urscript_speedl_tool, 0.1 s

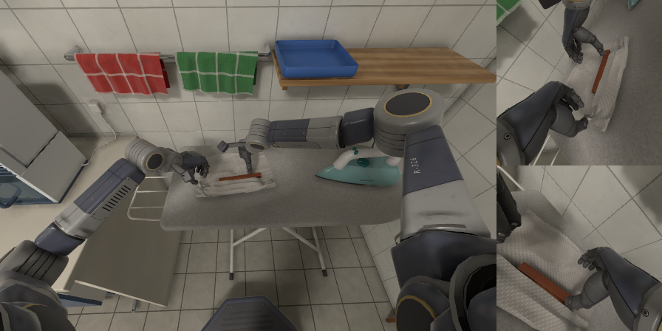R -8 566 485, 2 100 -8, -28 9 96, 74, tips 15 2 124, 21 91 125, 4 91 126, -13 92 122, -28 93 108. L -169 555 407, 0 100 0, -56 0 -83, 23, tips 15 -29 124, 21 -65 125, 4 -67 125, -13 -68 122, -28 -70 109. Base. Camera 1494, 0 77 64, 100 0 0

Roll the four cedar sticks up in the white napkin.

speedl(in_tool([-0.006, 0.002, 0.013, -0.06, -0.01, 0.00]), a=5) # right
rq_move(59) # right
set_thumb([0.000, 0.000, 0.000]) # right
set_index([0.000, 0.000, 0.000]) # right
set_middle([0.000, 0.000, 0.000]) # right
set_ring([0.000, 0.000, 0.000]) # right
set_little([0.000, 0.000, 0.000]) # right
speedl(in_tool([0.000, 0.004, 0.010, 0.00, 0.00, 0.64]), a=5) # left
rq_move(194) # left
set_thumb([0.001, 0.051, 0.007]) # left
set_index([0.000, -0.036, 0.007]) # left
set_middle([-0.012, -0.007, 0.000]) # left
set_ring([0.000, 0.000, 0.000]) # left
set_little([0.000, 0.000, 0.000]) # left
set_base([0.000, 0.000, 0.00])
